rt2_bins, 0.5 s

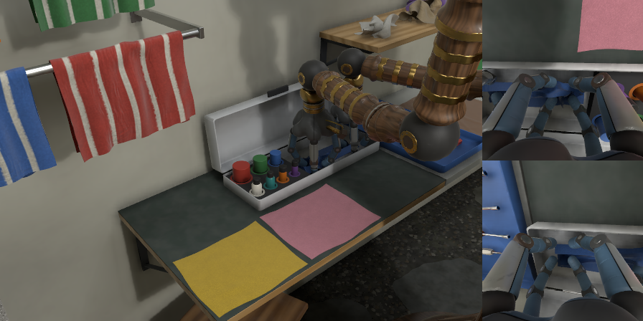R 568 -112 815, 3 -18 -98, 72 69 -11, 40, tips 0 -30 178, 30 0 179, 0 30 179, -30 0 179. L 569 63 811, 1 -7 -100, -71 71 -6, 41, tips 0 30 179, 30 0 179, 0 -30 179, -30 0 179. Base. Camera -261 929 1541, 70 -50 -52, -60 -80 -5

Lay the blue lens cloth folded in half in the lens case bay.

0 129 128 128 128 128 128 202 128 128 128 128 128 128 128 128 128 128 128 128 129 128 128 128 128 128 203 128 128 128 128 128 128 128 128 128 128 128 128 128 128 128
